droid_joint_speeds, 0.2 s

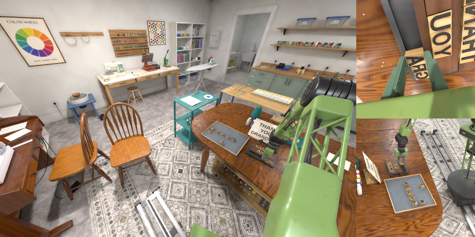R joints 14 55 102 0 23 -82, 848 -202 34, 0 0 -100, 93 -37 0, 35. Torso joints 702. Base. Camera 20 228 879, 75 31 -59, 38 -93 0

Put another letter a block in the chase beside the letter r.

[0.01, 0.04, 0.00, 0.00, -0.04, -0.01, 0.79, 0.000, 0.000, 0.000, 0.00]
